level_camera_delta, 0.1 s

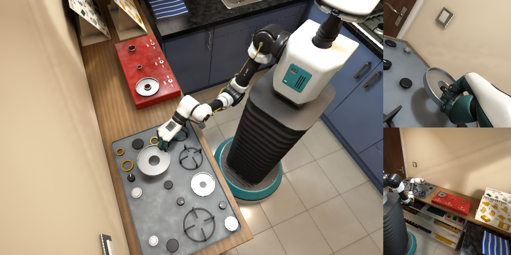R -122 952 425, -27 92 -29, -62 -39 -67, 0, tips 15 43 123, 24 53 126, 7 54 125, -10 41 57, -22 41 52. Base. Camera 1975, 0 87 49, 100 0 0

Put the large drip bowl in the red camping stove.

R499486498500500500500t509549462i492470482m497473481r500502499l500500500 B500500500
